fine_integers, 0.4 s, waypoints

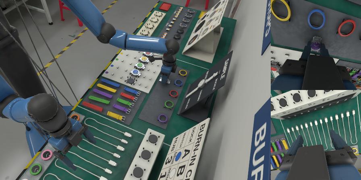R 527 -227 191, 39 0 -92, -2 -100 0, 94. L 592 374 20, 0 0 -100, 13 -99 0, 33. Camera 796 -383 858, -29 56 -78, 88 48 2
52681,-22691,19101,30788,-262,6167,9400,59152,37369,2019,-31334,-2014,31,3275

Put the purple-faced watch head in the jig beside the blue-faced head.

52694,-22686,19098,30785,-260,6163,9400,58369,36947,3884,-31342,-1943,28,2281
